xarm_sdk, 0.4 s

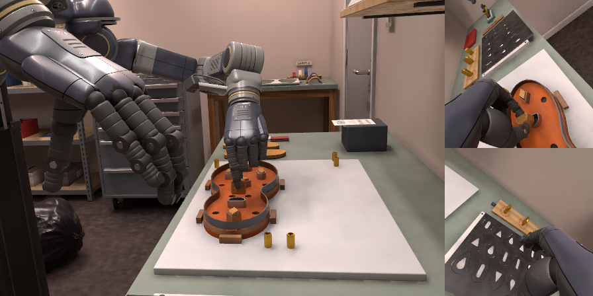R 418 -443 214, 0 0 -100, 100 0 0, 96, tips 15 -12 123, 21 106 124, 4 106 125, -13 107 122, -28 104 102. L 460 -41 82, 0 0 -100, -13 99 0, 4, tips 15 -34 124, 16 -60 125, 6 -45 62, -10 -42 56, -22 -42 51. Base. Camera 593 -780 331, -20 95 -24, 98 20 -6
right.set_servo_cartesian([418.0, -443.3, 214.4, -179.8, -0.1, 90.0])
right.set_gripper_position(850)
right.move_thumb(14.9, -12.0, 123.1)
right.move_index(21.1, 105.6, 124.2)
right.move_middle(3.9, 106.3, 125.3)
right.move_ring(-12.5, 106.7, 121.6)
right.move_little(-28.1, 104.3, 102.2)
left.set_servo_cartesian([460.3, -40.8, 81.6, 179.9, 0.1, -172.8])
left.set_gripper_position(34)
left.move_thumb(15.3, -33.6, 123.8)
left.move_index(16.3, -59.7, 125.4)
left.move_middle(6.4, -45.3, 62.2)
left.move_ring(-10.0, -42.5, 55.9)
left.move_little(-21.7, -41.6, 50.7)
base.move(0.0, 0.0, 0.0)

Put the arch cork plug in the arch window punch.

right.set_servo_cartesian([417.8, -442.8, 214.7, -179.8, -0.2, 90.0])
left.set_servo_cartesian([456.1, -46.2, 76.8, 180.2, 0.0, -176.8])
left.set_gripper_position(0)
left.move_thumb(18.2, -43.6, 120.8)
left.move_index(17.4, -49.3, 122.0)
left.move_middle(6.4, -45.4, 62.3)
left.move_ring(-10.1, -43.1, 55.9)
left.move_little(-21.2, -41.2, 51.0)
